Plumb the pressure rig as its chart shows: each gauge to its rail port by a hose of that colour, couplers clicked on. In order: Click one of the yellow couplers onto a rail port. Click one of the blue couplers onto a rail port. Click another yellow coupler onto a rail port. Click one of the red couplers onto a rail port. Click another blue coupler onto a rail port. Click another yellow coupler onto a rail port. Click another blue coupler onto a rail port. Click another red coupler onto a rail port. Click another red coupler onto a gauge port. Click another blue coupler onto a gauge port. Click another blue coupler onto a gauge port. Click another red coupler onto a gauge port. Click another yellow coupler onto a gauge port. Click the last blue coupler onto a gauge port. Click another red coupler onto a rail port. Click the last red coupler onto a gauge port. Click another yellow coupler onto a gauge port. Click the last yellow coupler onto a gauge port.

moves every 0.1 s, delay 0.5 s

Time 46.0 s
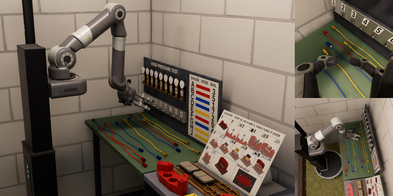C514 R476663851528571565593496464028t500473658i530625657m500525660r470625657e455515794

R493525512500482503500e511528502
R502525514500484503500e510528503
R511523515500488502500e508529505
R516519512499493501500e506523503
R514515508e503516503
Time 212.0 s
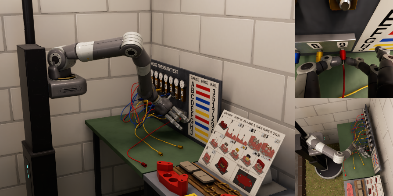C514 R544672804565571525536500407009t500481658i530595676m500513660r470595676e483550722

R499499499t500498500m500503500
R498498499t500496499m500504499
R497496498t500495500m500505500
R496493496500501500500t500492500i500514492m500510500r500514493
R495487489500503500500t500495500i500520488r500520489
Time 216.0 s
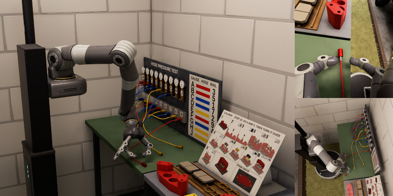C514 R492690705526571434412489453029t500473658i530625656m500525661r470625657e474558697

Rt500503500m500494500
Rt500504499m500494499
Rt500504499m500494499
Rt500502498i500498501m500494497r500499501
Ri500496504r500498502
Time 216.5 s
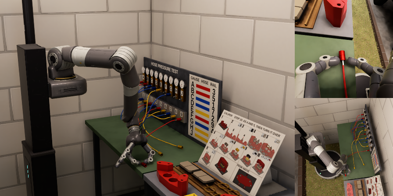C514 R495697702524570433411489456018t500478658i530625656m500519661r470625657e474564696

Ri500495504r500497502
Rt500504498i500495504m500495498r500497502
R500499500r500498502
R500495500i500498502r500496503
R501488500t500505498i500498502m500494497
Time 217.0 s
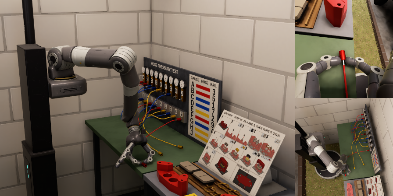C514 R495697702524571433411489455011t500480659i530625657m500514661r470625657e474564696

R505477502500498500500m500492496r500498502e497479499
R510468505500496500500t500506497i500497502e495473499
R517462508500494499500i500497502m500491495r500505496e494467501
R524460511500492499500e493464502
R528460513500490500500t500507496i500498502m500489494r500501499e491465501
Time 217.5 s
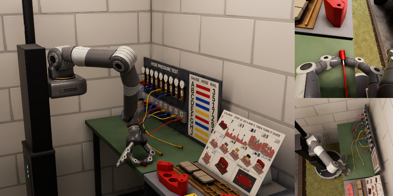C514 R495696702524571434411489455010t500480658i530619662m500513660r470622660e474563696

R529460514501489500500e489466501
R529461517501489499500t500508496i500497502m500488494r500501499e489467503
R526462520501488499500i500499500m500487493e489470504
R521465528501486499500t500509495r500502499e490474505
R515470535501485499500t500510495i500498501m500486492e493478508
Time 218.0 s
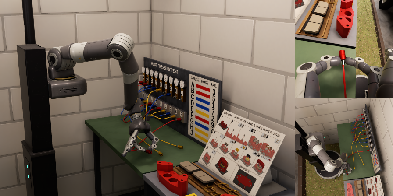C514 R502679706531571436416490447010t500480658i530615665m500513660r470617664e471547696

R506477542501485499500e497483510
R500481547501484499500t500510494i500497502m500484491r500499500e500487511
R497485549501484499500t500511494i500497502r500497502e503490513
R495488550502485499500m500483490r500496503e504493513
R494488550502484500500t500512493i500497502m500482489r500494504e503494513
